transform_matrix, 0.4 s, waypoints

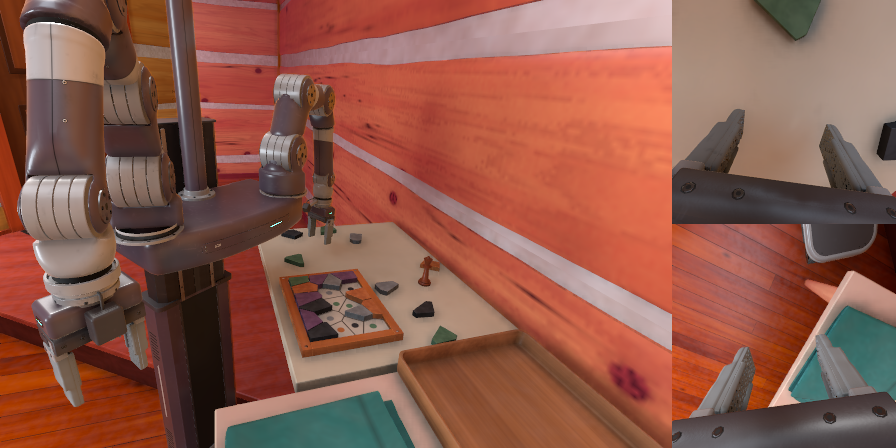R 306 -381 252, -1 0 -100, 1 100 0, 65. L -20 462 59, 0 -6 -100, -98 18 -1, 80. Base. Camera 731 -504 614, -53 76 -38, 80 59 5
right matrix: -1.000 0.009 -0.008 0.306 0.009 1.000 0.002 -0.381 0.008 0.002 -1.000 0.252; gripper: 0.065
left matrix: -0.177 -0.984 0.005 -0.020 -0.983 0.177 -0.056 0.462 0.054 -0.014 -0.998 0.059; gripper: 0.080
base: 0.000 0.000 0.000

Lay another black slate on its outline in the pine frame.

right matrix: -1.000 0.009 -0.008 0.305 0.009 1.000 0.001 -0.382 0.008 0.001 -1.000 0.252
left matrix: 0.124 -0.992 0.013 -0.170 -0.990 -0.124 -0.068 0.480 0.069 -0.005 -0.998 0.052
